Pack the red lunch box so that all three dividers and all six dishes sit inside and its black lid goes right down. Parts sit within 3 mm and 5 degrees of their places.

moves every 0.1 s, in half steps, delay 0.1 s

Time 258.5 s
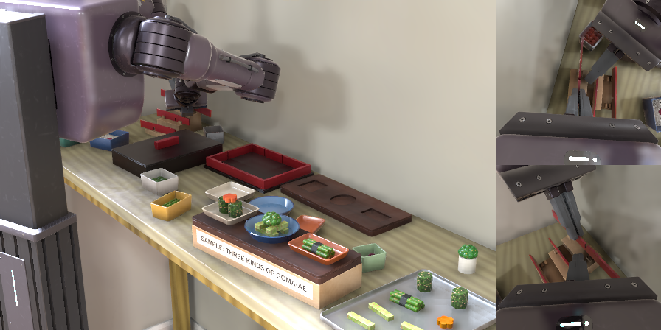C522 R447674790486557581598499518000e499620670 L446668799530591471430501428002e382580751

R502498494 L497490497494500494500
R502490492 L499490497495500494500
R503480490 L499490496495500496500
R503468484 L499490496495500496500
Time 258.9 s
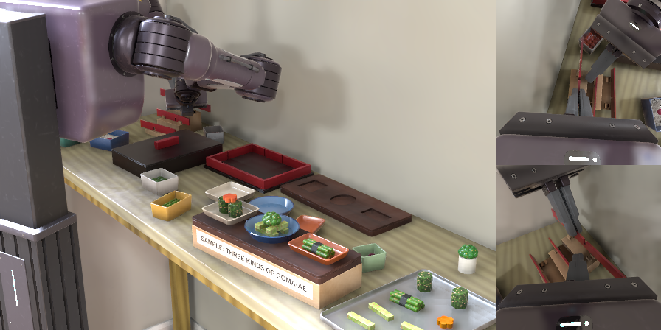C522 R448673790486558580598499518000e499619670 L445666799534588467430500428002e381581751

R504462474 L499492496497500495500
R507456464 L497496495497498497500
R506454460
R506470473 L500498494499500497500
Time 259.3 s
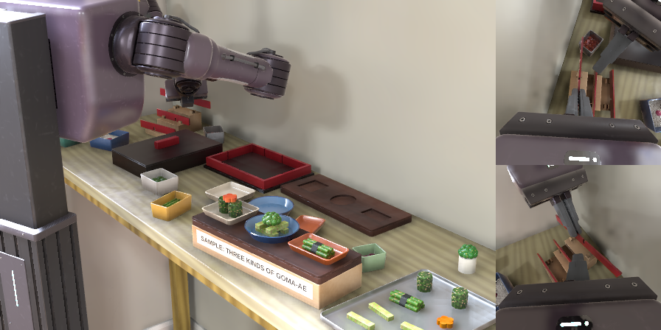C522 R449663783486558581598499518000e506616665 L445665799537586464431500428002e381582752

L500496494501500498500
R501498498
L499498497
hold
